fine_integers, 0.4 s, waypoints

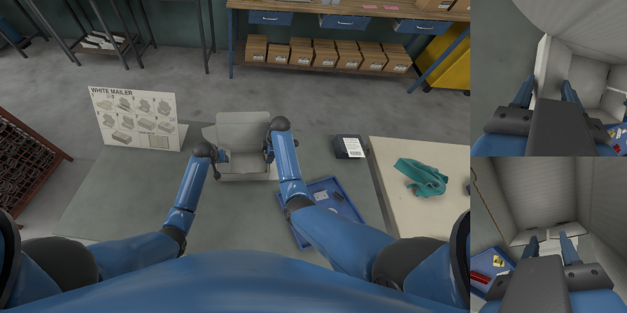R 570 -157 81, 2 4 -100, 100 3 2, 44. L 560 71 61, 36 -21 -91, 3 -97 23, 56. Base. Head 0 58. Camera 93 2 841, 53 0 -85, 0 -100 0
57018,-15724,8115,-21791,-22441,-576,4374,55965,7106,6054,28630,1045,5321,5552,0,0,0,7,10134

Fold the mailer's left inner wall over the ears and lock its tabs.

56764,-15798,6548,-21702,-22280,-370,4635,56171,6837,4937,29011,1016,5437,5385,3,-10,-1,12,10133
